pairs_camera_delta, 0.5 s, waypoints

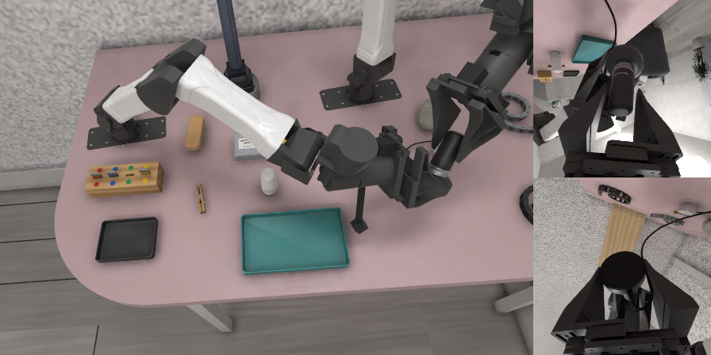R 286 10 636, 98 -12 17, -20 -48 86, 64. L 307 -48 608, -53 82 23, 48 51 -71, 47. Camera 710, -7 -50 -87

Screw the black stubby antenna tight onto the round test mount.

R: position x=+0 y=+0 z=+0 rotation rx=+0.7 ry=-0.1 rz=+0.1 grip=-5 | L: position x=+3 y=+2 z=-1 rotation rx=+11.4 ry=-33.5 rz=-16.3 grip=+8
